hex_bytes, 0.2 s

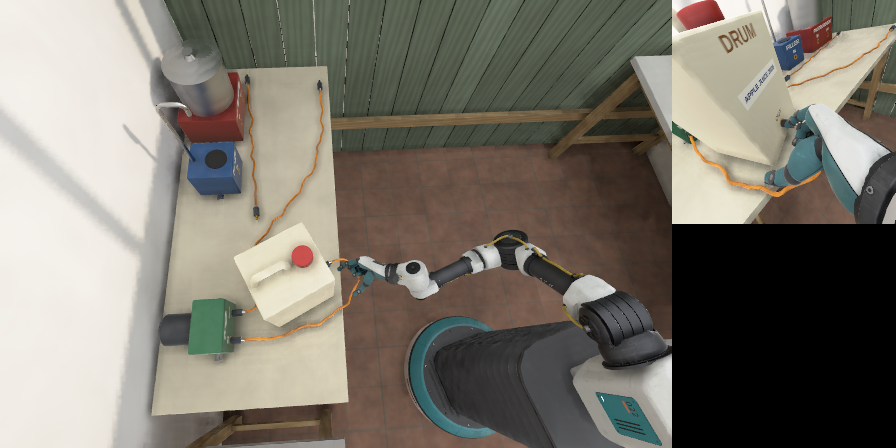R 58 1093 218, -69 59 -42, -51 0 86, 55, tips 15 -1 124, 15 94 126, 6 44 74, -10 40 66, -21 39 59. Base. Camera 2021, 2 93 36, 100 -2 0

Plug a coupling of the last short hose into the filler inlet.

8008008008008008006FE80080080080080080080080080080080080080080080085D62C782
